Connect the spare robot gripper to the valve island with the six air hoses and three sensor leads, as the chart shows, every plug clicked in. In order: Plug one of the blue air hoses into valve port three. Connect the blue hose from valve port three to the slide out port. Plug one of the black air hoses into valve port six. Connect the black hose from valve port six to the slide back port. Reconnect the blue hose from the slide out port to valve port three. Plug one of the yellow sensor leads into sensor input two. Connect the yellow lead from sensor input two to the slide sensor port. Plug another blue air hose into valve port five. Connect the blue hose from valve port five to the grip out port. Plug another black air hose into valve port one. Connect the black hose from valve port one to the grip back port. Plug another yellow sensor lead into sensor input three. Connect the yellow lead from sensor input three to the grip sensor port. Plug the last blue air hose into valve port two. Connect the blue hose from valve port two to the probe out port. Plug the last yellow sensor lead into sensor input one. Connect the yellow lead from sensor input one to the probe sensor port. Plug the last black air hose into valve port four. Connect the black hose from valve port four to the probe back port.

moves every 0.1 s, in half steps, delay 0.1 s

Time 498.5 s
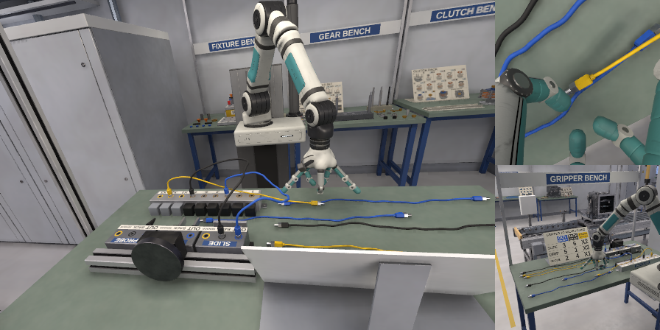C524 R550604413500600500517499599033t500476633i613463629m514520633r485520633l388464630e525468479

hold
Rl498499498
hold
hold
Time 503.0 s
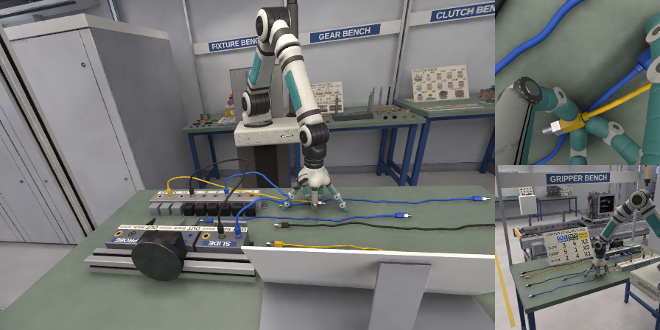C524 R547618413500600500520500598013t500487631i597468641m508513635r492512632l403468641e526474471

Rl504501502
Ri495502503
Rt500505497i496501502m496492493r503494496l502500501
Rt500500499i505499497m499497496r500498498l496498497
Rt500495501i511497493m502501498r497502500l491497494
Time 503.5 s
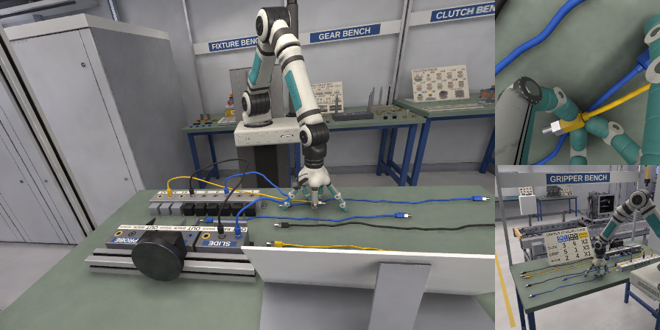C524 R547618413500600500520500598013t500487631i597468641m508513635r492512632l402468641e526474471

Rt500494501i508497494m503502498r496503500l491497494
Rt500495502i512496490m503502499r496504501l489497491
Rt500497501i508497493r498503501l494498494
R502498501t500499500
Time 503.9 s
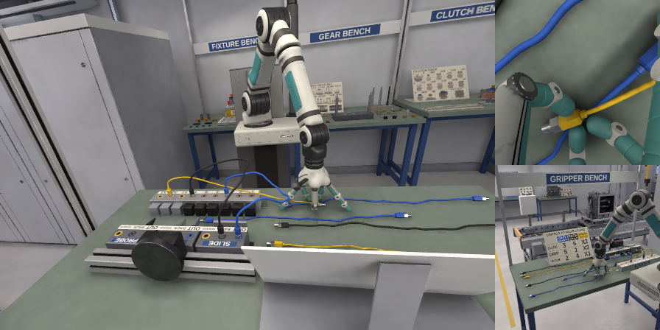C524 R547619413500600500520500598022t500481633i609464632m511515633r489515632l391465633e526474470

R509500502t500501500m500499500r501500500l496499496
R510502500t500505500m497496500r502497500
Rt500505500r502496501
Rt500505500m497496500r502496501
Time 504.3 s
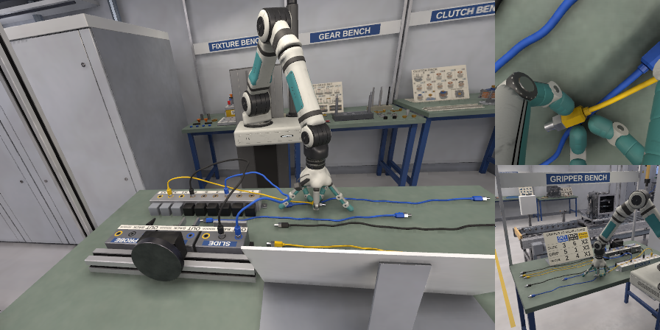C524 R548619413500600500520500598019t500483633i613463629m511514633r491514632l391465633e527475470

Rt500499499m496495499r502496500
Rt500502499m498498498r500499500
Rt500505497i498501502m496496496r502497498l498499498
Ri497501503l499500499
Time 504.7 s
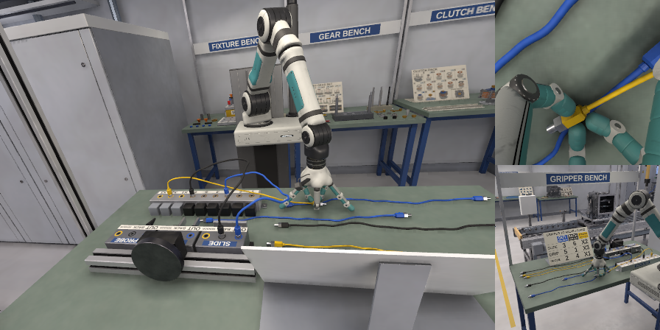C524 R548619413500600500520500598016t500484633i613463629m511513634r491512633l391465633e527475470

Ri496501504l501500500
Ri496501503
Rl499500499
Ri498501502
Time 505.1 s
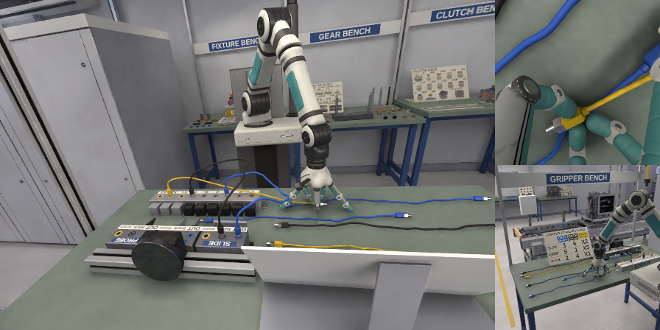C524 R548619413500600500520500598016t500485633i608465633m511513634r491512633l395466636e527475470

Ri496502503
hold
Ri498500501
Ri499500501l497499498
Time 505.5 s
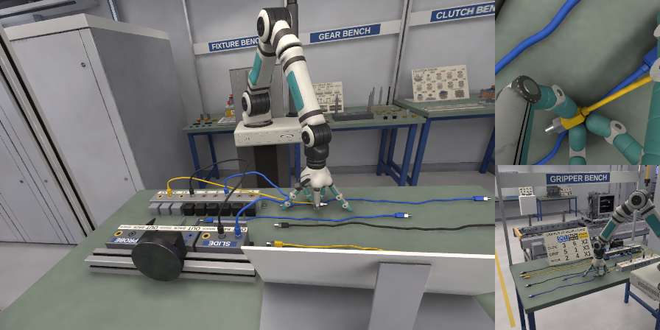C524 R548619413500600500520500598015t500485632i604467637m510513634r491512633l396467637e527475470

Ri499500501
R499498502
hold
Rt500504498
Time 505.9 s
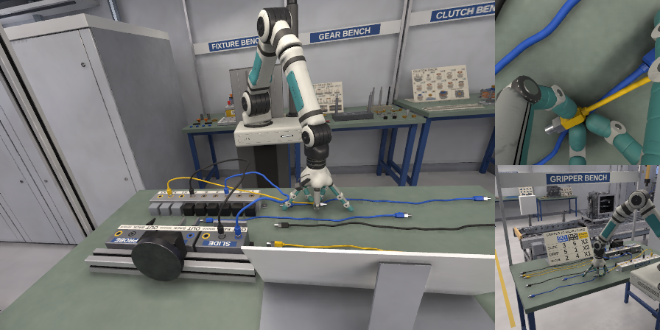C524 R548619413500600500520500598015t500485632i603466637m510513634r492512633l393466635e527475470

Ri499500501r502497498l501500500
Rt500504497i498501501m496495496r502497497l501500501
Rt500503498i500500499m497496497r501498498l500499500
Rt500500499i505498496m499499498r499500499l496499497
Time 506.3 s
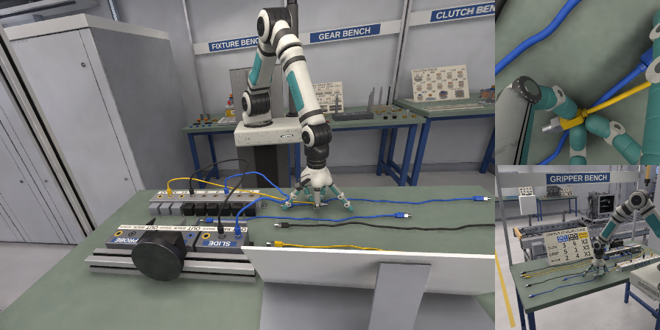C524 R548619413500600500520500598014t500486632i602467638m509513634r492512632l393466635e527475470

Rt500496500i510497492m501501499r497502500l495498495
Ri509497493m502502499r497503500
Rt500496501i506498495r498503501l496499496
Rt500498501
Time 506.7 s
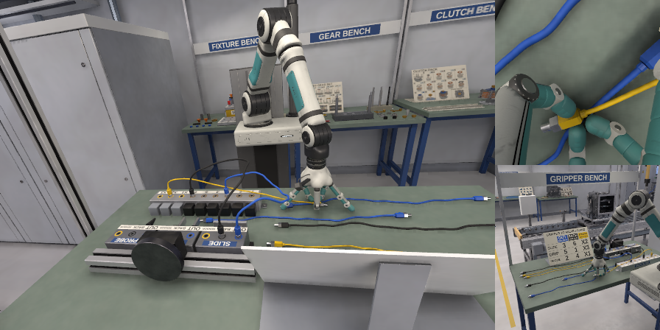C524 R548619413500600500520500598019t500482632i612464630m510514632r490514632l391465633e527475470

R502502501l496499496
R506506502t500501500
R506504502t500505500m497497500r502497501
R504504501t500505500
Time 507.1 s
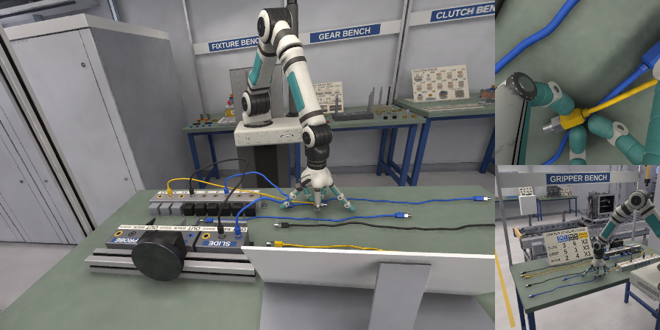C524 R549619413500600500520500598020t500482633i613463629m512514632r491514631l391465633e528475470

R502504501t500501500m496497501r502497502
Rt500502498m497500499r499500500
Rt500505496i498501502m495498497r501498498l497499498
Ri496501503l499500499
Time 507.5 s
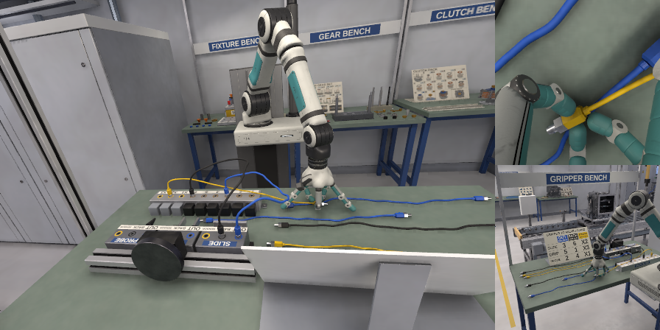C524 R549619413500600500520500598017t500484633i613463629m512513633r491512632l391465633e528475470

Ri496502504l501500500
Rt500505498i495502504m495497498r502497499l504501503
Ri494502505r502496498l506502505
Rt500505497m494496497l506502505
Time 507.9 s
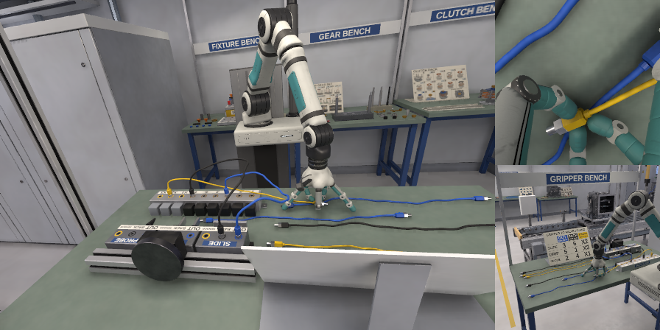C524 R549619413500600500520500598016t500486632i607465634m512513632r491513631l393465634e528475470

Rt500506497i494502505r503495498l506502505
Rt500506496i494502504r503495497l505502504
Rt500506496i496501503m494495496
Rt500506496m493495495r503494496l503501502
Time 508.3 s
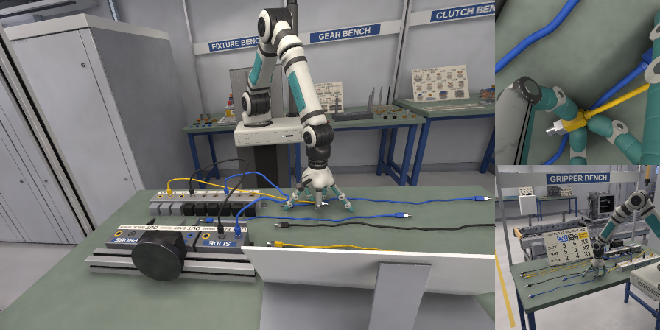C524 R549619412500600500520500598015t500487631i603467638m512513633r492513632l397467638e528475470

Rt500506496i495501503m493494495r504493496
Ri496501503l504501503
R499502504i495501503l505501503
R499496504l504501503
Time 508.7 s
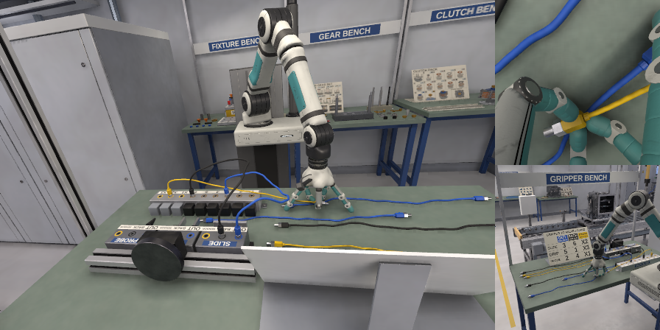C524 R550619412500600500520500598013t500488630i603467638m510511632r492513632l398467638e528475470

R498486509i496501502l503501502
R500472517i495502503l503501502
R502466527t500505498i494502503m496497497r503494496l501500501
R504476541t500504498i494502503r502495496
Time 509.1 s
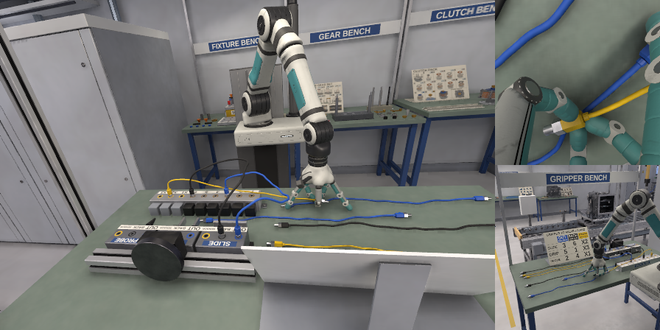C524 R550615415500600500520500598013t500488631i597468641m510511632r492513632l403468642e527472474

R507490550i495502503
R506500555i495502502
R506510552
R504522541
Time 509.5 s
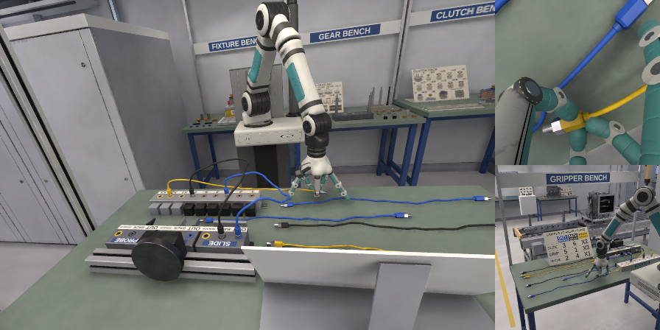C524 R551614425500600500520500598013t500488631i590471645m509512632r491513632l401468641e527468480

R504526528
R501522516
R498516509m497497497r503495497
Rt500499499i506499497m499500498r500499498l496500497
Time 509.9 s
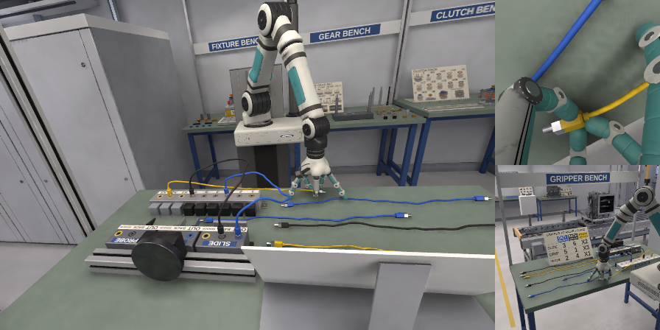C524 R552618430500600499520501598013t500488631i590470644m509512632r491513632l400466640e529469479

Rt500492501i515497492m503505500r496504500l494499495
Rt500489502i520495488m505508501r494507500l493499494
Rt500490501i513497492l491498492
Rt500495501i510497491l492498493
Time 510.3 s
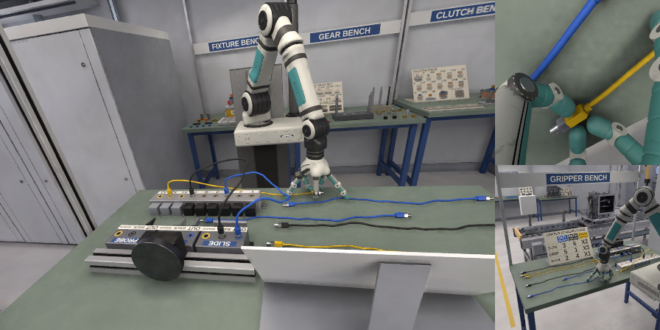C524 R552620430500600500520500598027t500478633i607465634m513517632r487517632l392464633e529470478

Rt500499500i504499496l493498494
Ri503499497l498500498
Ri504499496l501501501
Ri504499496l502501502
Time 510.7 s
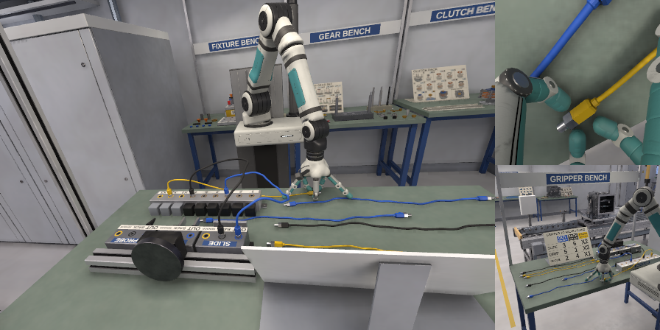C524 R552620430500600500520500598033t500476633i610464632m514520633r485520633l386463628e529470478

hold
hold
R492500501500496500500l497499497
R487500500500492500500i502499498
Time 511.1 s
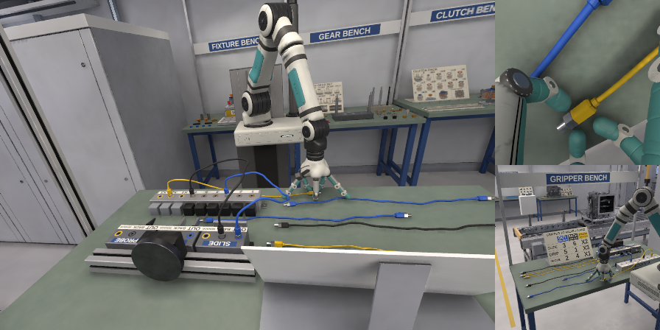C524 R551620430500600500518500598033t500476633i611464631m514520633r485520633l388464630e529470478

R486498499500492500500
R486498499499492502500i503499497l498499498
R490498500i502499498
R496498502500498500500l499499499
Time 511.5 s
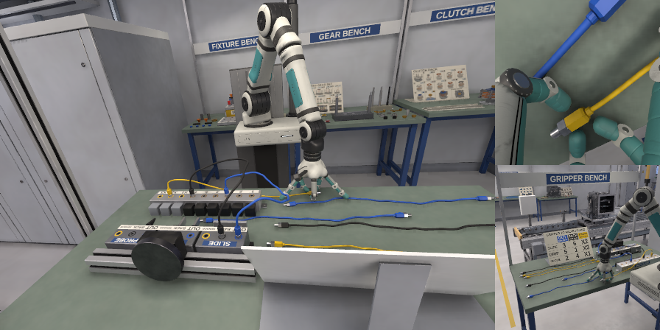C524 R549620430500600500513500599033t500476633i612464630m514520633r485520633l387463629e528470478

R499498502
Rt500504500m498497500r502497500
Rt500505500m497495500r503496500
Rt500505500m497495500r503496500
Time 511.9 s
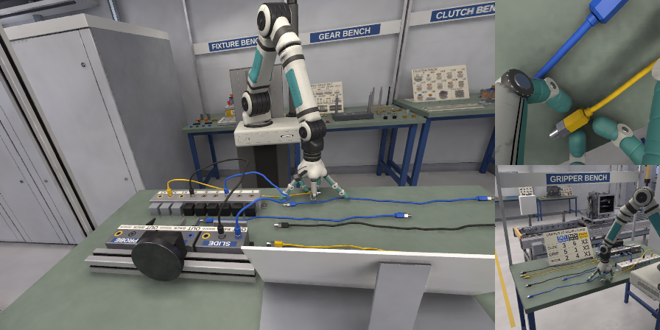C524 R549620430500600500513500599028t500479633i613463629m513518633r487518633l387463629e528470477

Rt500505500m496495500r503496500
Rt500505500m496495499r503496500
Rt500505500m496495499r503496500
Rt500500499m499499500r503496500
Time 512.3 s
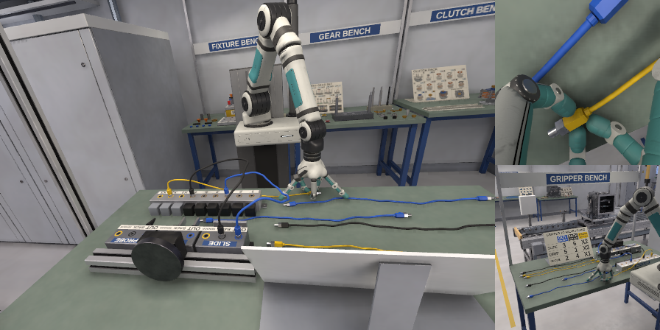C524 R549620430500600500513500599017t500484633i613463629m510513634r490514633l387463629e528470478

Rt500503497i499500500m498497497r501498497l501501501
Rt500506495i497501503m496495495r503496495l504502504
Rt500509494i494502505m495493494r504495495l506502506
Ri493502506r504494496
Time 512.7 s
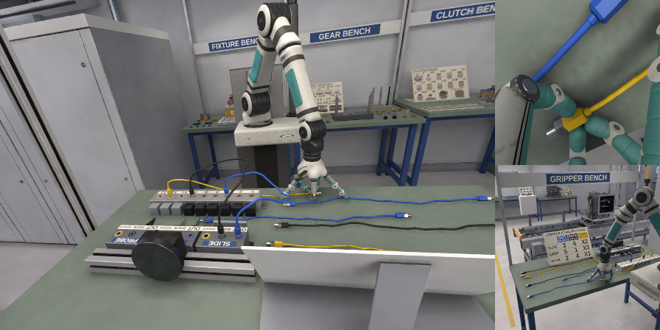C524 R549620430500600500513500599015t500485632i609464633m508513632r491513631l388464631e528470478

Ri493502505l508502507
Ri494502505l509503507
Ri494502504l509503507
Rt500508494i494502504l507502506
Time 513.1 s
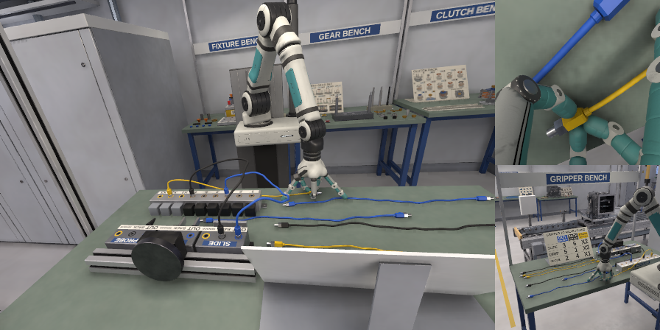C524 R549619429500600500513500599014t500485632i604466637m508512632r492512631l392466634e528470478

hold
Ri494502504
R498500503i494502504l507502506
R496496505
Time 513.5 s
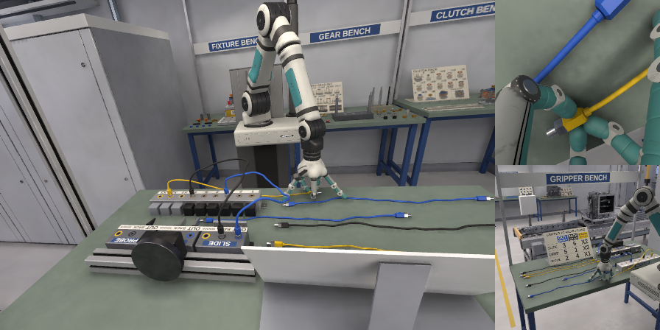C524 R550619429500600499513500599014t500485632i602467638m508512632r492512631l394466636e528469478

R494486505i494502504
R484470508501502506500i494502504
R470454513503504510500i495502503l505501503
R454444521504506515500
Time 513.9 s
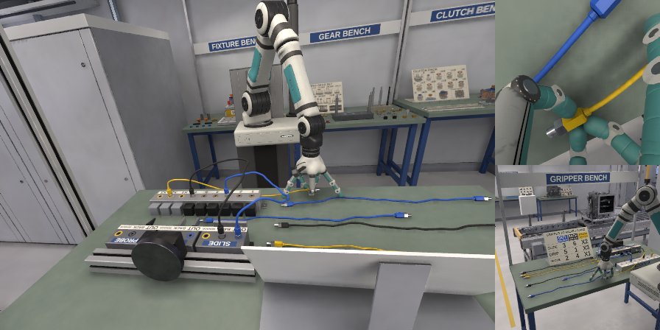C524 R545612431496600501515500599014t500485632i595469643m508512632r492512631l401468641e525466483

R442440524503508520500i497501501l504501502
R432440527502508521500i497501501l504501502
R427440530502510524500i497501501l504501502
R426440532503510525500i497501501l504501502
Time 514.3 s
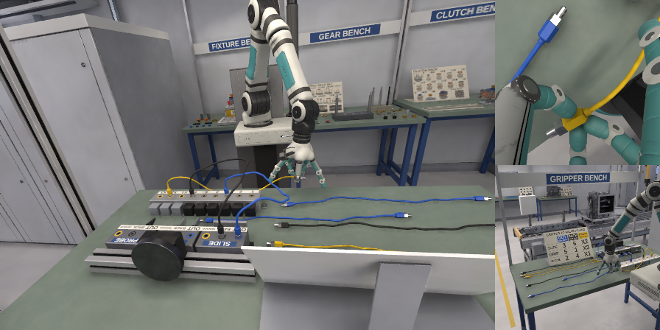C524 R532601436482598503521501598014t500485632i591470644m508512632r492512631l405469643e519460495

R426438532502510527500
R424438530501510526500l503501502
R425440529501510526500
R426442532501510526500
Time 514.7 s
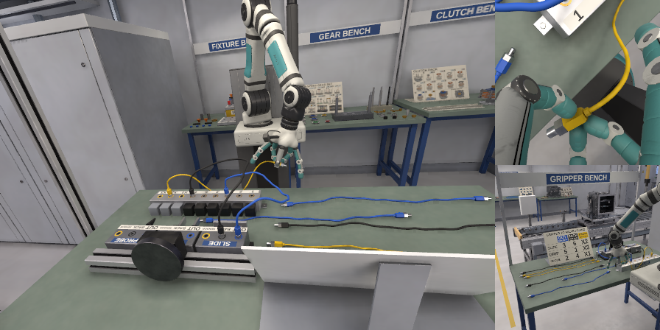C524 R516588443465594505528505596014t500485632i589471645m508512632r492512631l409470645e514456507

R431444528499514524500
R442452524494522521500l499500499
R458464519487532518500
R476478512479544514500
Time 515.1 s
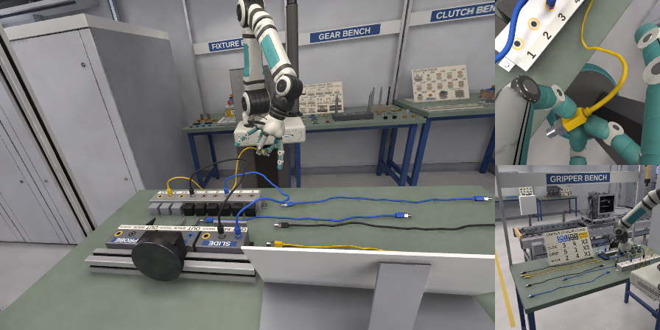C524 R504578448453588508542514590014t500485632i589471645m508512632r492512631l409470645e510455516

R491490506472554511500l502501500
R500496500468560509500
R503498500465562506500
R503500500464564508500
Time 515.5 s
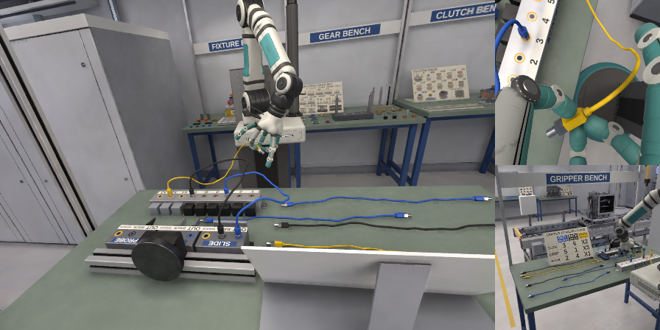C524 R503576448451587508573536559014t500485632i589471645m508512632r492512631l411471645e510455516

R503500500462564507500
R504498501464564505500
R504498501464564505500
R503498500464562505500
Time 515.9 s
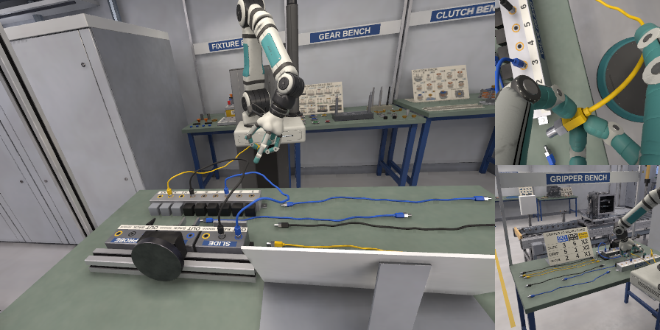C524 R504576448451586508587549507014t500485632i589471645m508512632r492512631l411471645e511455516

R504500498465562503500
R508502496466562499500
R510506493466562492500
R514512488467562480500
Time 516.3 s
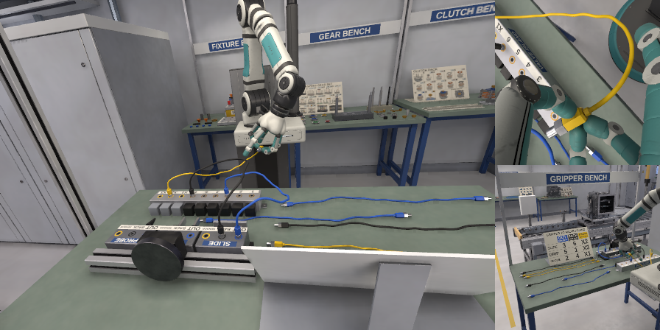C524 R507578447457590508576541450014t500485632i589471645m508512632r492512631l411471645e511455516

R518516483471560473500
R522516481473560469500
R523518480477560468500
R522520481481560466500
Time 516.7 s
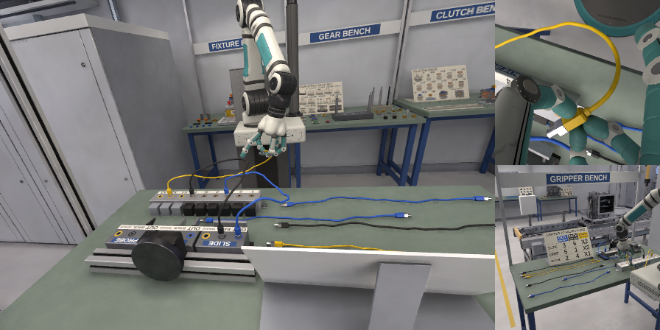C524 R512581443478597504555516418014t500485632i589471645m508512632r492512631l411471645e510455517

R521520478485562464500
R521518478489562462500
R521520478493560462500
R520526483497558465500
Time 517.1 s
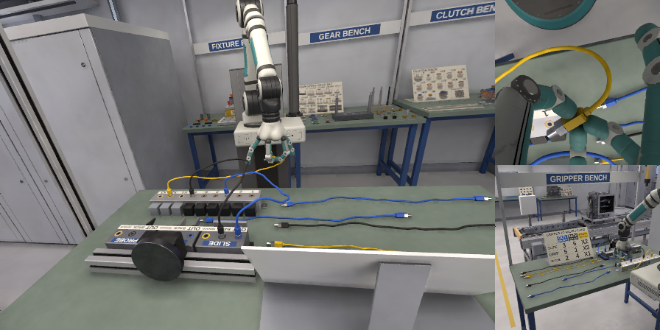C524 R518586438506600500514499401013t500485632i589471645m508512632r492512631l411471645e509455513

R518536486500550470500
R513548490501536476500
R506560492502522484500
R498568493500510493500
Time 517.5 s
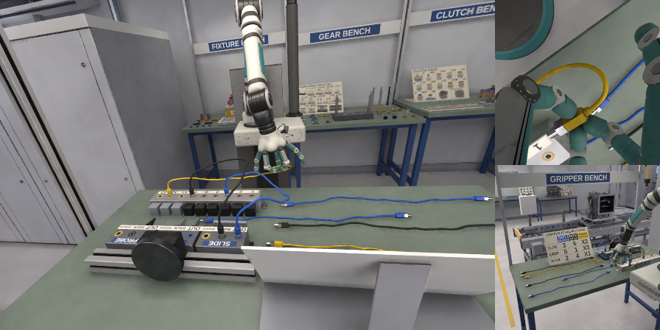C524 R522596435523597497484500401013t500485632i589471645m508512632r492512631l411471645e508457502

R491566488500502497500
R483550480
R475530471
R471516468
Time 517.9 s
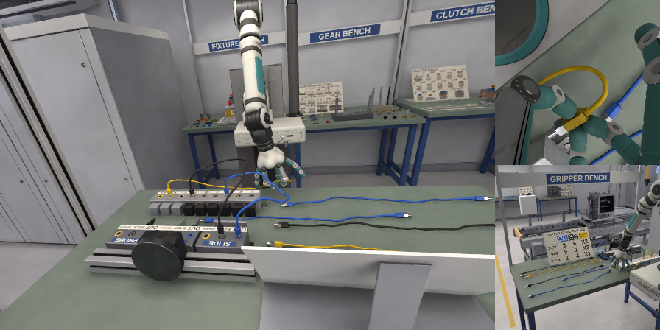C524 R519608430524597497484501401013t500485632i589471645m508512632r492512631l411471645e506462488

R473506469
R480502477
R488500489
R495500496
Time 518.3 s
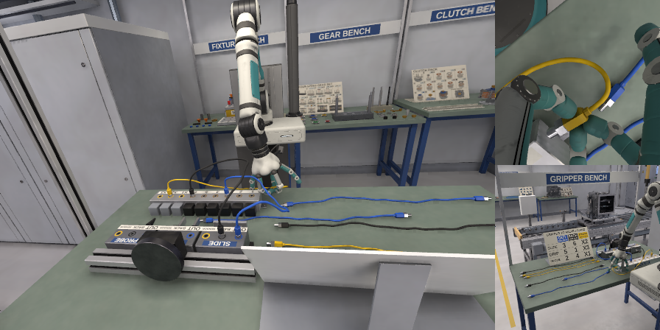C524 R514609425524597497484501401013t500485632i589471645m508512632r492512631l411471645e505464484

R497498500
hold
hold
R496506505t500510493m496493494r503494495
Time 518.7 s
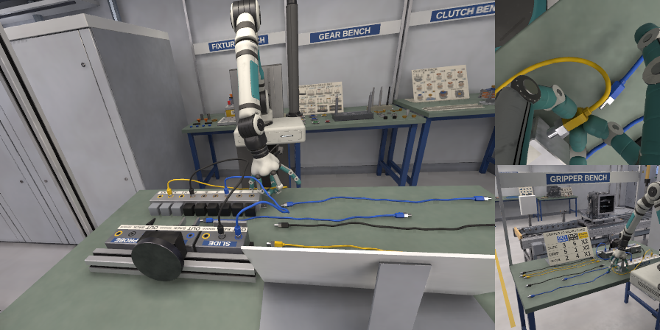C524 R514609425524597496484500401013t500485632i589471645m508512632r492512631l411471645e505464484

R493512510t500511492m495491493r504493494
R486510509
R478502506
R480496503r504493495
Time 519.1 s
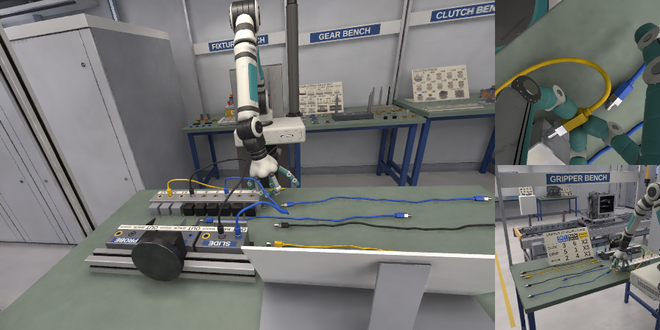C524 R512611426524597496484500401013t500485632i589471645m507512631r492512631l411471645e503465483

R489494502
R493492500
R491488498
R490486497
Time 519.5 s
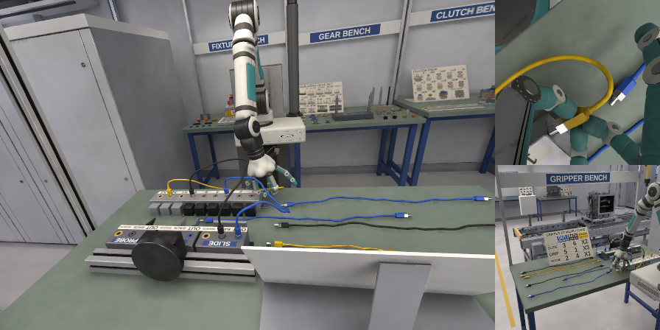C524 R510609425524597497483501401012t500485632i589471645m507511631r494512631l411471645e503464484

R488486499
R490490500
hold
hold
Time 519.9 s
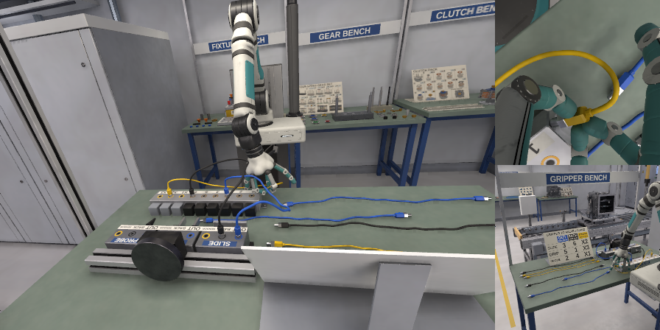C524 R510608425524597496483501401012t500485633i589471645m507511631r494512631l411471645e503464485

hold
R493492502
R489488504
R488488506
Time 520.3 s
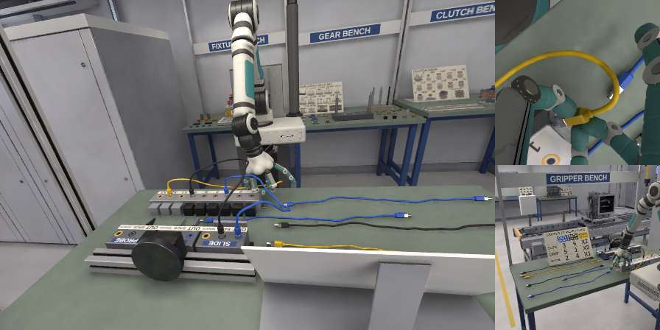C524 R509607426524597496483500401012t500485633i589471645m507511631r494512631l411471645e503463486

R488490506
R488490503t500512491m495492494r502492495
R488492503
hold
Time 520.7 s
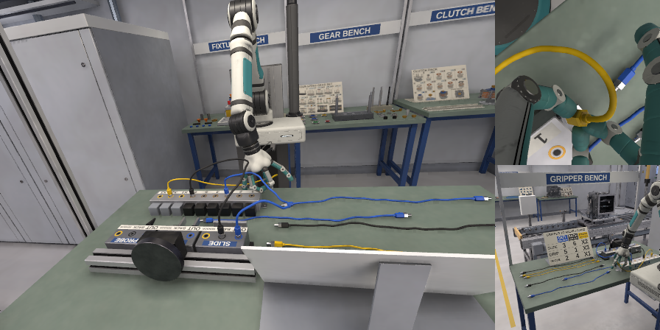C524 R507605426524597496483500401011t500485633i589471645m507510631r495513631l411471645e502462488

hold
hold
hold
hold
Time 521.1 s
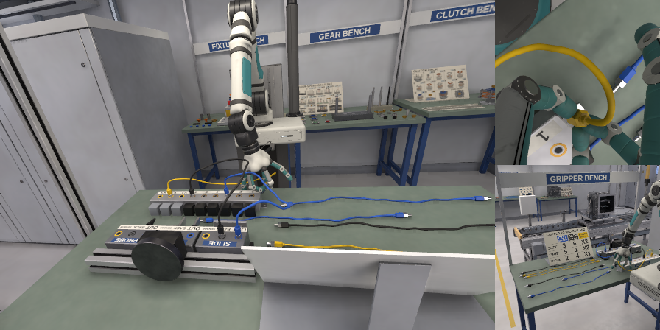C524 R507605426524597496483500401011t500485633i589471645m507510631r495513631l411471645e502462488

hold
hold
R500496503
R505492504
R515486514
